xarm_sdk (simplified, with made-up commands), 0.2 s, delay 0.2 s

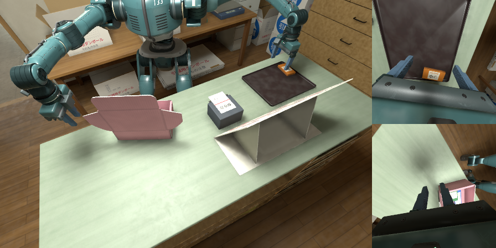R 630 -206 192, -11 0 -99, -99 -5 11, 30. L 178 650 100, 1 -1 -100, -93 -37 0, 100. Base. Camera 1029 248 695, -60 -8 -80, -5 100 -6
right.set_servo_cartesian([630.0, -206.1, 191.7, 173.9, 0.3, -87.2])
right.set_gripper_position(231)
left.set_servo_cartesian([177.9, 649.9, 100.1, -180.0, -0.7, -68.5])
left.set_gripper_position(774)
base.move(0.0, 0.0, 0.0)

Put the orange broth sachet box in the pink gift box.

right.set_servo_cartesian([630.0, -206.3, 191.4, 173.9, 0.3, -87.2])
left.set_servo_cartesian([132.6, 718.6, 79.4, -179.9, -0.3, -68.2])
left.set_gripper_position(790)
base.move(0.1, -0.1, 0.0)
